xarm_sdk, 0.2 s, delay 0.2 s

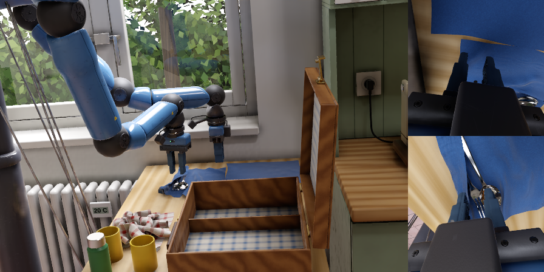R 426 33 60, -2 1 -100, 71 -70 -3, 26. L 602 61 54, 0 0 -100, -54 -84 0, 26. Base. Camera -185 -1514 659, 41 87 -28, 89 -45 -10
right.set_servo_cartesian([426.3, 32.5, 60.0, -178.5, 0.3, 45.3])
right.set_gripper_position(235)
left.set_servo_cartesian([601.6, 61.1, 54.2, -179.9, 0.3, -32.8])
left.set_gripper_position(234)
base.move(0.0, 0.0, 0.0)

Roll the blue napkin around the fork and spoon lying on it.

right.set_servo_cartesian([429.0, 32.8, 58.5, -178.7, -3.9, 50.6])
right.set_gripper_position(507)
